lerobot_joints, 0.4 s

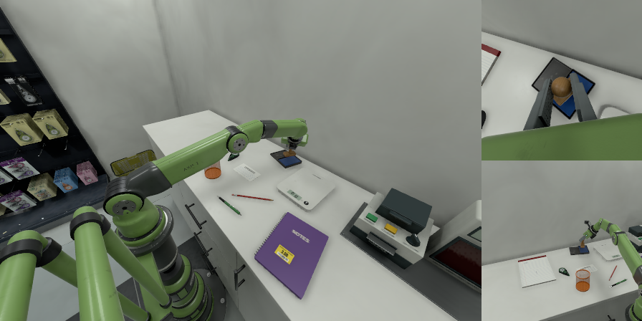R joints 11 71 29 20 63 -77, 712 -19 972, 56 39 -73, 56 -83 -1, 30. Camera 55 -412 1402, 51 63 -59, 78 -63 0
{"j1.pos": 10.8, "j2.pos": 70.5, "j3.pos": 29.4, "j4.pos": 20.4, "j5.pos": 62.5, "j6.pos": -76.8, "grip.pos": 29}

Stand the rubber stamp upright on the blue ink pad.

{"j1.pos": 12.3, "j2.pos": 71.7, "j3.pos": 28.6, "j4.pos": 22.5, "j5.pos": 63.8, "j6.pos": -82.1, "grip.pos": 0}
